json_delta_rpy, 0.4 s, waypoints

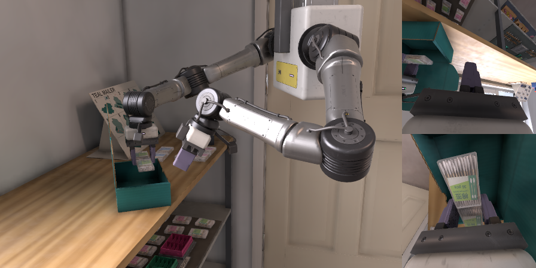R 571 108 111, -1 0 -100, 99 14 -1, 46. L 465 317 161, 50 -3 -87, 7 100 1, 0. Base. Camera 518 1241 483, -11 -96 -26, -99 12 -2

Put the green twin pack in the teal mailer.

{"right": {"position": {"x": 0.5, "y": 4.5, "z": -10.8}, "rotation": {"roll": 0.1, "pitch": -0.2, "yaw": 0.1}, "grip": 0.37}, "left": {"position": {"x": -0.1, "y": -1.2, "z": -0.3}, "rotation": {"roll": -0.1, "pitch": 0.0, "yaw": 0.0}}, "base": {"forward": 0.0, "left": 0.1, "turn_left": 0.0}}
